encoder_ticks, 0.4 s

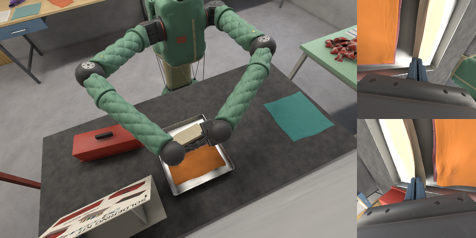R joints 110 44 -117 78 119 -106 -63, 825 -402 62, -48 -2 -88, 88 3 -48, 2. L joints 99 -1 -99 58 126 -100 -29, 819 -210 60, -47 -2 -88, -88 -3 47, 2. Torso joints 451. Base. Camera 1146 -420 805, -52 14 -84, 38 92 -8
3299,2554,718,2930,3398,839,1332,2,3170,2040,918,2705,3485,907,1717,2,451,0,0,2048

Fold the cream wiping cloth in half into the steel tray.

3335,2583,716,2983,3409,839,1365,1,3195,2059,928,2763,3490,913,1752,1,451,0,0,2048
